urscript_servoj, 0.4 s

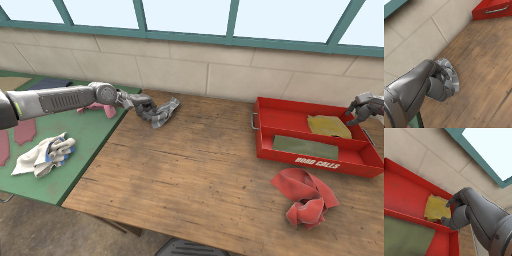R joints 107 80 -112 93 -121 43 -133, 536 -527 976, 20 -6 -98, 93 -30 21, 17, tips 15 24 124, 15 69 125, 7 44 75, -10 40 66, -21 39 59. L joints 97 50 -115 85 109 -26 -9, 579 224 892, 2 -17 -98, -83 54 -11, 12, tips 15 -28 124, 16 -67 125, 6 -43 73, -10 -40 66, -21 -39 59. Torso joints 290. Base. Head 4 46. Camera 93 5 1379, 66 5 -75, 7 -100 0
servoj([1.8757, 1.3967, -1.9487, 1.6256, -2.1196, 0.7589, -2.3204]) # right
rq_move(209) # right
set_thumb([0.015, 0.024, 0.124]) # right
set_index([0.015, 0.069, 0.125]) # right
set_middle([0.007, 0.044, 0.075]) # right
set_ring([-0.010, 0.040, 0.066]) # right
set_little([-0.021, 0.039, 0.059]) # right
servoj([1.6892, 0.8760, -2.0068, 1.4762, 1.9092, -0.4477, -0.1485]) # left
rq_move(222) # left
set_thumb([0.015, -0.028, 0.124]) # left
set_index([0.016, -0.067, 0.125]) # left
set_middle([0.006, -0.043, 0.073]) # left
set_ring([-0.010, -0.040, 0.066]) # left
set_little([-0.021, -0.039, 0.059]) # left
set_torso([0.290])
set_base([0.000, 0.000, 0.0000])
set_head([0.0702, 0.8037])

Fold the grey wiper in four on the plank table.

servoj([1.8971, 1.3952, -1.9753, 1.6260, -2.1195, 0.7541, -2.3153]) # right
rq_move(208) # right
servoj([1.7235, 0.8296, -2.1486, 1.5574, 1.1135, -0.3245, 0.7546]) # left
rq_move(213) # left
set_thumb([0.015, -0.025, 0.124]) # left
set_index([0.015, -0.068, 0.125]) # left
set_middle([0.006, -0.044, 0.074]) # left
set_ring([-0.009, -0.040, 0.066]) # left
set_little([-0.021, -0.039, 0.060]) # left
set_base([0.000, 0.000, -0.0001])
set_head([0.0716, 0.8038])
